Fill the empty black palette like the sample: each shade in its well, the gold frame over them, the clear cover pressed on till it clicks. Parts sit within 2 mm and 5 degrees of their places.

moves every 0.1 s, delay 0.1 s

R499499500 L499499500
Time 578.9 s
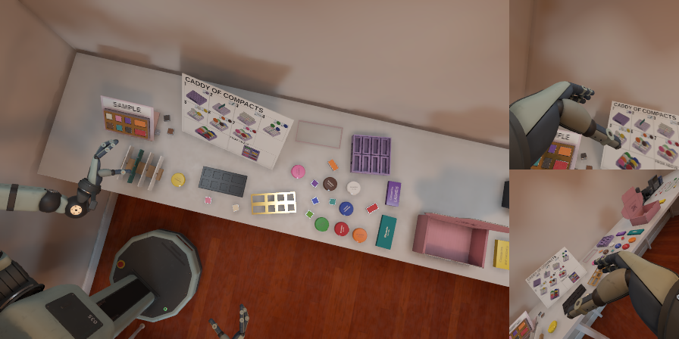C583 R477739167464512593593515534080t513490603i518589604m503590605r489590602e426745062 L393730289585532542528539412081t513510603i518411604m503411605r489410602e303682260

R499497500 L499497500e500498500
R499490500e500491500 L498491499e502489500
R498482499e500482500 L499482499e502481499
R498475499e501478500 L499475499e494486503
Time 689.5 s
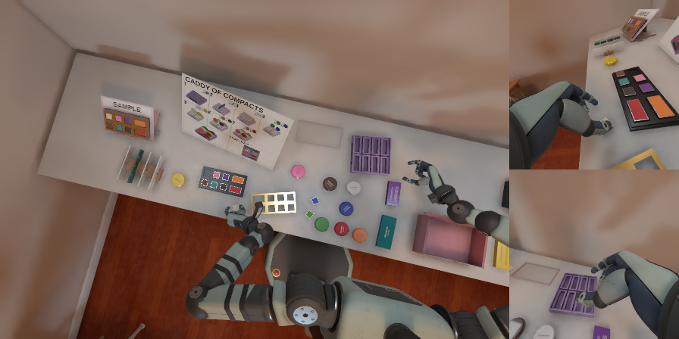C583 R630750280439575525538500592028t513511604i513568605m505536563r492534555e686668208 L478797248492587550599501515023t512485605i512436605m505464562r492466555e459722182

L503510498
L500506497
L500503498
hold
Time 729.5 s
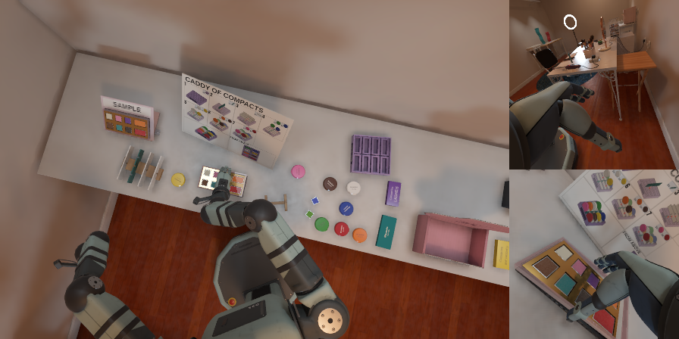C583 R463801278490599507521495598080t512486602i518590604m503589605r490589602e503703243 L342785178448582475464506593081t512514602i518411604m504407604r489407601e389698194

R504501499
R504500499
R504500499500500501500
R503501499500500502500
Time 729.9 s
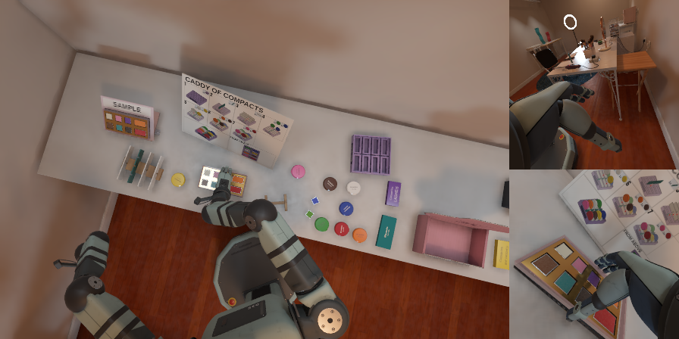C583 R464802278490599507521495598080t512487602i517590603m504589605r490589602e503704243 L342785177448582475464506593081t512514602i518411604m504407604r489407601e389698194

R502502499501500503500
R502503499501500503500
R501502500
R501501500500500501500
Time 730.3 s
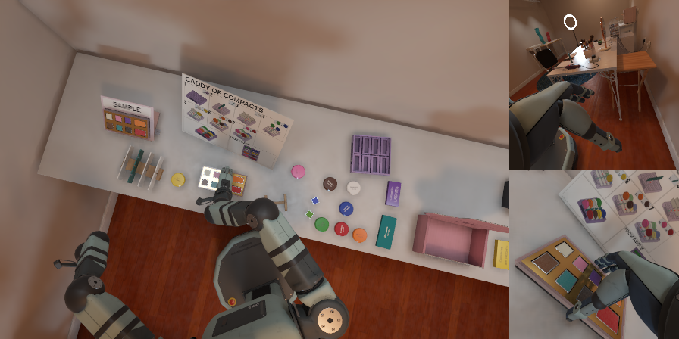C583 R464804278486599508521495598080t513487602i517590603m504589605r490589602e504705244 L342785177448582475464506593081t512514602i518411604m504407604r489407601e389698194

R501500499500500501500
hold
hold
R502501500t498513503i501494502m499496501r500496501
Rt498523504i500489504m499493501r500494502
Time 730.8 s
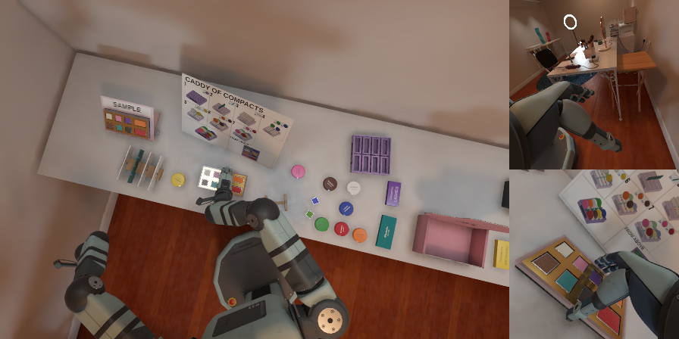C583 R464804278485599508521495598080t513487602i517590603m504589605r490589602e504705244 L342785177448582475464506593081t512514602i518411604m504407604r489407601e390698194

R502503500t498527504i500487504m500492501
R501505500t499528504i500484504m500488501
R502508500500500500500t499531505i500483504
R502511499
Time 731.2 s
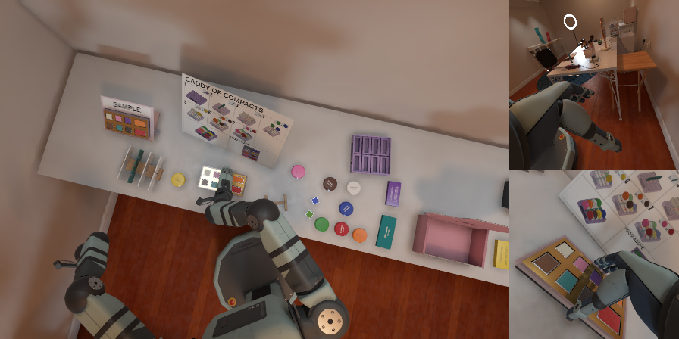C583 R464804278485599509521495598080t512487602i518589604m503588605r489588602e504705244 L342785177448582475464506593081t512514602i518411604m504407604r489407601e390699194

R502514499m500490501r501496501
R502516499t501534505i499482503r500497501
hold
R502513499
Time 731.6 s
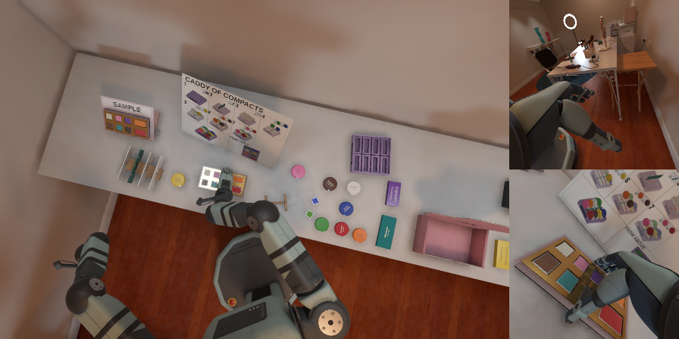C583 R464805278485598509521494598080t513485602i517588604m503587605r490588603e504706244 L342785177448582475464506593081t512514602i518411604m504407604r489407601e390699194

R502509499
R502504499
R502501499
R502497499
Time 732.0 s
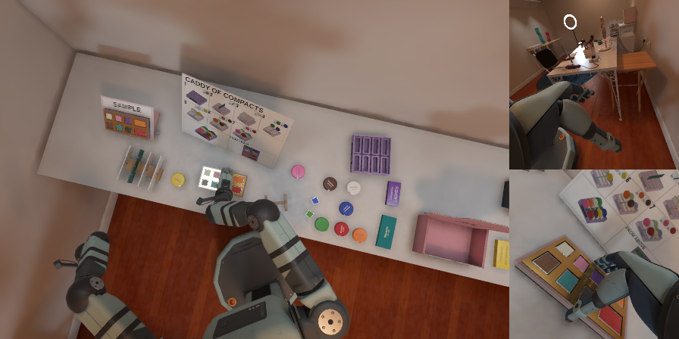C583 R464804278485599508521495598080t513486602i517588604m503587605r489588603e504706244 L342785177448582475464506593081t512514602i518411604m504407604r489407601e390699194

R502495499
R502494499
R502494499
R501495499i500482504m501489500
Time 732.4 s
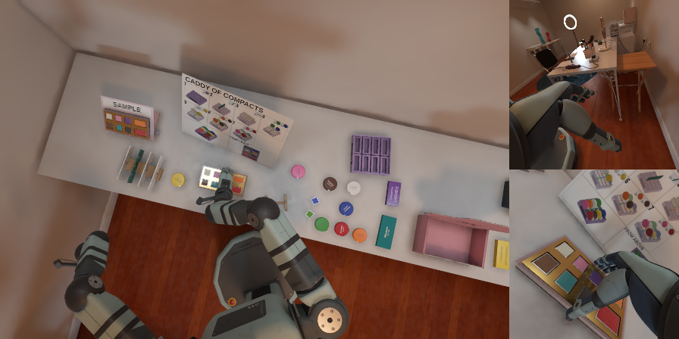C583 R464803278485599508521496598080t513487602i517588604m503588605r489588603e505704244 L342785178448582475464506593081t512514602i518411604m504407604r489407601e390699194

hold
hold
hold
Rt499528502i500483502m500491500
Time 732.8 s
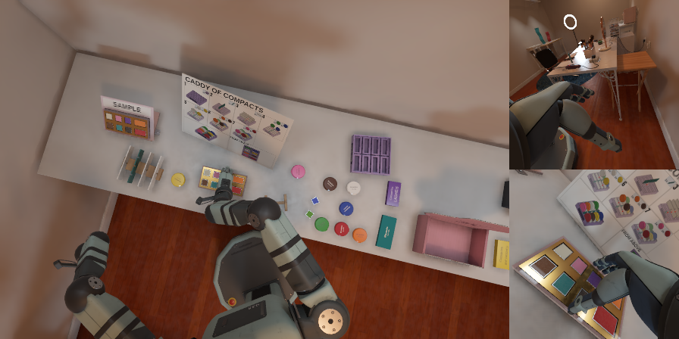C583 R465801278485599508521496598078t514494605i518585606m504585605r489586603e505703244 L342785177448582475464506593081t512514602i518411604m504407604r489407601e389698194

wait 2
R501504498
R501506498
R501507497
R501508497t500522503i500489502m500494500
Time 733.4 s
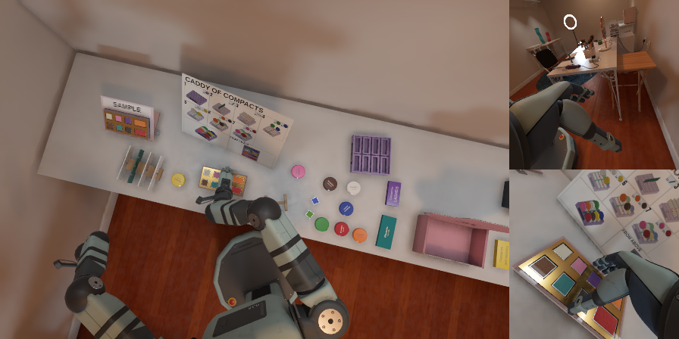C583 R464801278485599507521496598078t514493604i518584606m503584605r489585603e505703245 L342785177448582475464506593081t512514602i518411604m504407604r489407601e390698194

Rt500507502i500496501m500498500
Rt500499500i500501500m500501500r500501500
hold
Ri500501500m500501500r500502500
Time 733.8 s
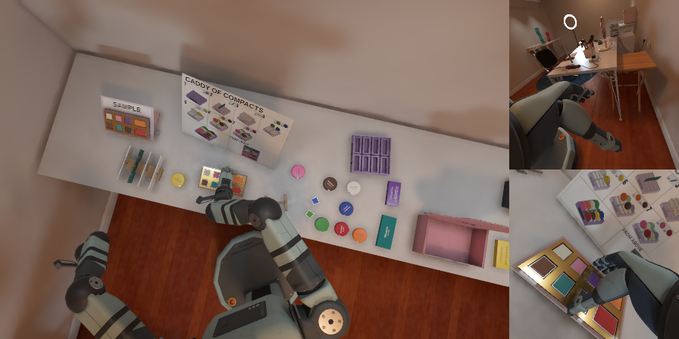C583 R465802279484599507521497598080t514492604i518585605m503585605r489585603e505703245 L342785177448582475464506593081t512514602i518411604m504407604r489407601e390699194

R500507495t500499500i500501500m500502500r500502499
Rt500497499i500503499m500504500r500504498
Rt499493496i500506497m500507498r500508496
Rt499487493i500509495m500509496r500511495
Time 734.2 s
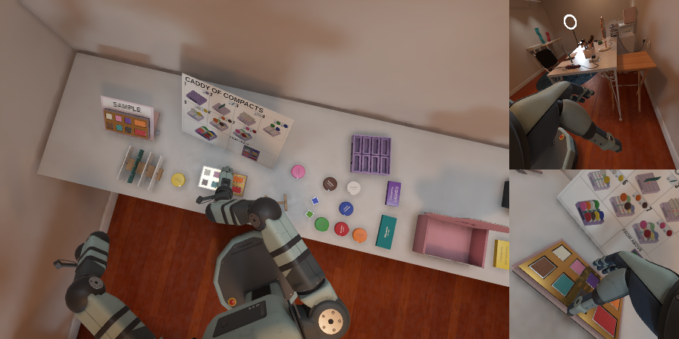C583 R465802279485599507521496598080t514492604i518586605m503587605r489588603e505703245 L342785177448582475464506593081t512514602i518411604m504407604r489407601e390699194

Rt498487493r500508496
Rt500487493i500507496r500504498
Rt499490494i500505497r501500500
Rt499500500r500499501
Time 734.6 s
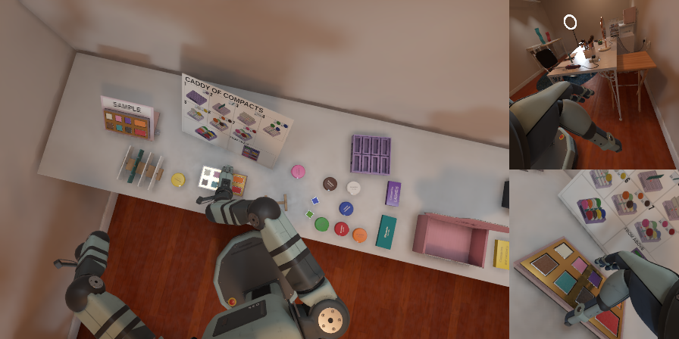C583 R464804278485599507521496598080t513480598i518592603m503596602r489598598e505704244 L342785178448582475464506593081t512514602i518411604m504407604r489407601e390699194

Rt498504503
Rt500505503
Rt501503502
Rt501502501
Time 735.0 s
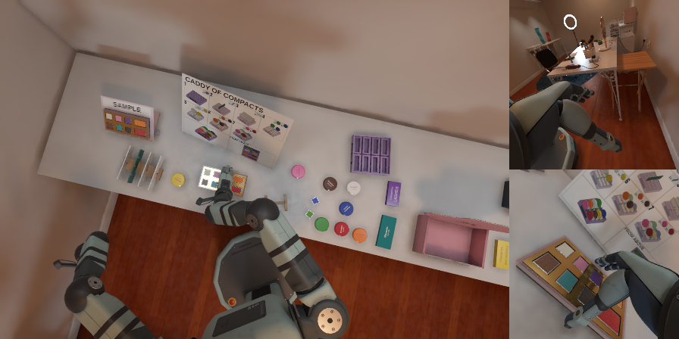C583 R464804278485599508521495598080t512481599i517593603m503596601r489597599e504704244 L342785177448582475464506593081t512514602i518411604m504407604r489407601e389698193

hold
Ri500503498
Ri500503498
Ri500503498
Ri500503498
R502492500i500503498
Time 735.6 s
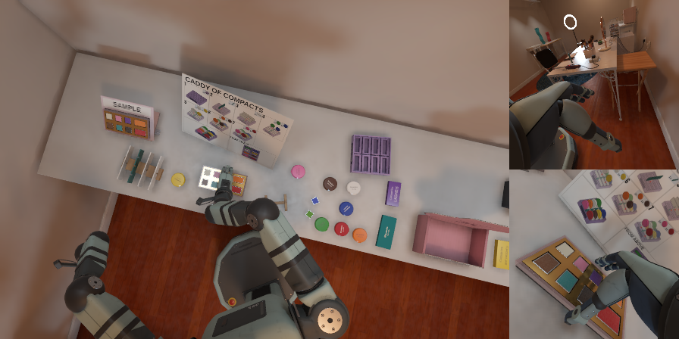C583 R464804278485599508521495598080t513483600i517592603m503596601r489597599e504705244 L342785177448582475464506593081t512514602i518411604m504407604r489407601e389698194

R502484499500500501500i500504497
R503475495501500506500t500496498i500507495m500504498r500503497e513483509
R504470490502500511500t499499500i501503498m500500501r500499500
R507472486503500515500t499497498i501508495m500503498r500503498
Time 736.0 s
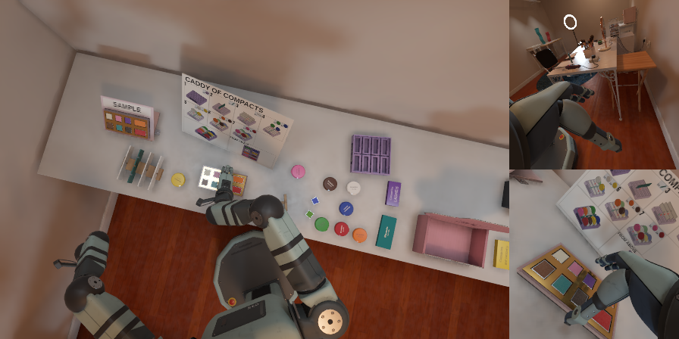C583 R465794276477597510521495598080t513481599i517595602m503598601r489598597e510697247 L342785177448582475464506593081t512514602i518411604m504407604r489407601e389698194

R509476481504499517500t499500500i501503498m500499501r500500501
R511474472504499517500t498498498i500509494m500503497r500504498
R513471464503500516500t500499499i500503497m500500499r501500500
R513472463503500513500t499497498i500505496m500504498r500503497
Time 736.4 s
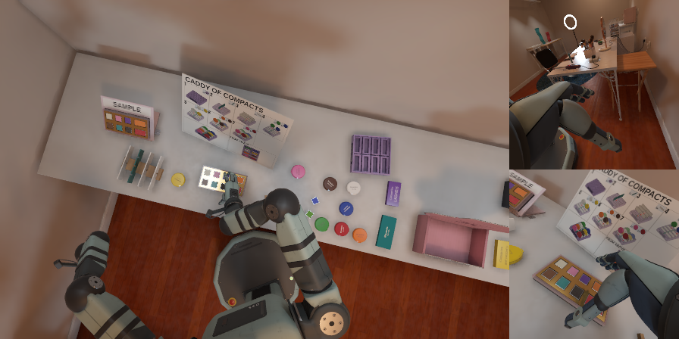C583 R468784267457589514521495598080t511480598i518597601m503599600r489600597e516691249 L342785178448582475464506593081t512514602i518411604m504407604r489407601e389698194

R510475467502500509500t501494496i500509493m500506496r500506495e486489492
R507482475501500506500t501493495i500513490m500509494r500509493e479487488
R506489484501500504500t501494495i500511491e479488487
R504494492i500507493e488493492
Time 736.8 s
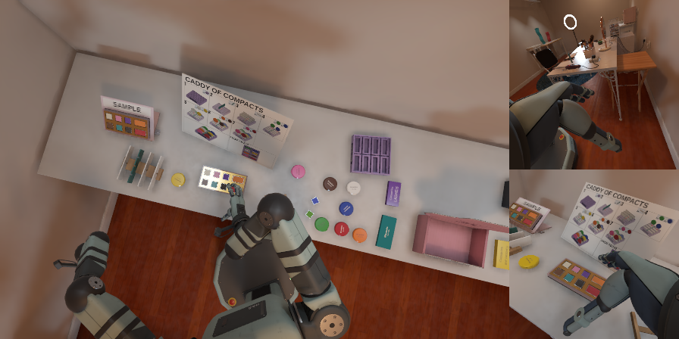C583 R471775255445582515521496598080t512474594i517605596m503606595r489607591e512686246 L342785177448582475464506593081t512514602i518411604m504407604r489407601e389699194

Rt500498498r500501499e496497497
hold
Ri500499500
Ri500498501
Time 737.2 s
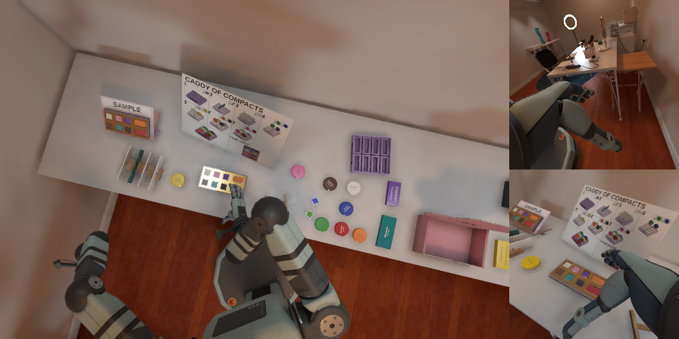C583 R471774254444582516521495598080t512471592i518609591m503608593r490609590e508684244 L342785178448582475464506593081t512514602i518411604m504407604r489407601e390699194

hold
R501500498
R502501498
R502500498
hold
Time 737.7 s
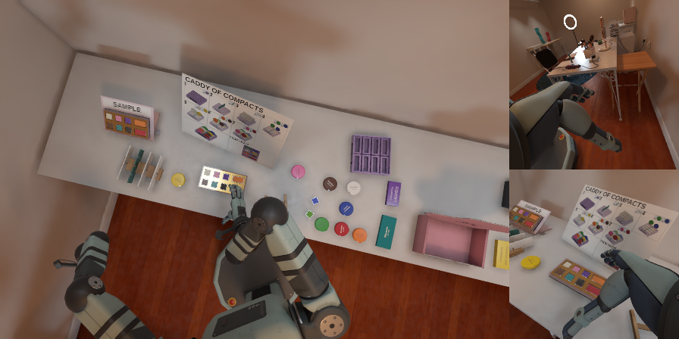C583 R471774254445582516521495598080t512471591i517607592m503608593r490609590e508684244 L342785177448582475464506593081t512514602i518411604m504407604r489407601e390699194

hold
hold
hold
hold
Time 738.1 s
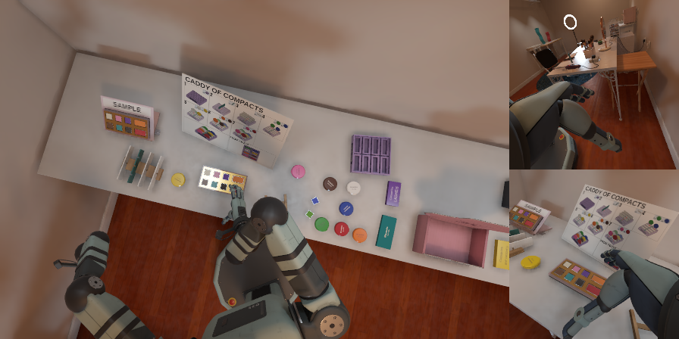C583 R471774254445582516521495598080t512471591i517607592m503608593r490609590e508684244 L342785177448582475464506593081t512514602i518411604m504407604r489407601e390699194

hold
hold
hold
hold
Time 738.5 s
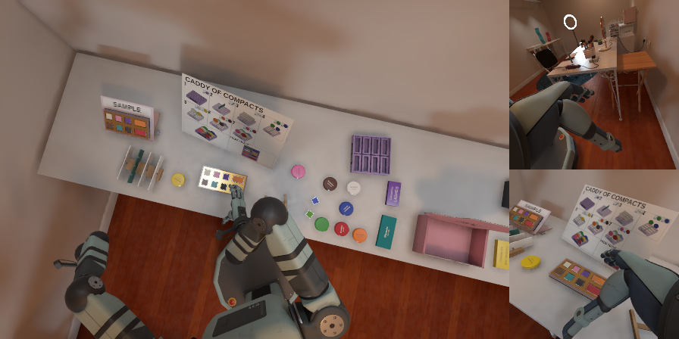C583 R471774254445582516521495598080t512471591i517607592m503608593r490609590e508684244 L342785177448582475464506593081t512514602i518411604m504407604r489407601e390699194

done
